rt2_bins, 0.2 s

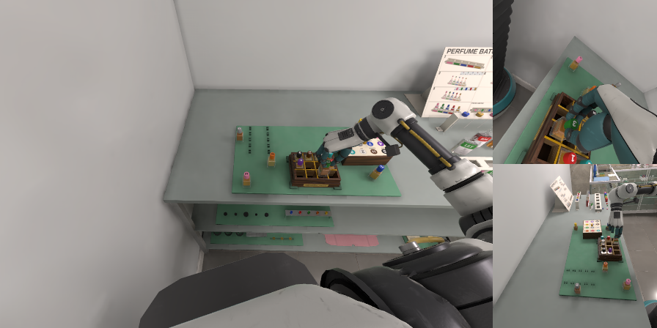R 384 -403 126, 0 2 -100, 35 94 2, 11, tips 15 32 124, 24 58 126, 6 59 125, -10 43 56, -22 42 51. Base. Camera 62 -27 674, 58 -16 -80, -28 -96 0

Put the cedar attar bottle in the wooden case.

0 128 128 118 128 128 128 255 128 128 128 128 128 128 128 128 128 128 128 128 128 128 128 128 128 128
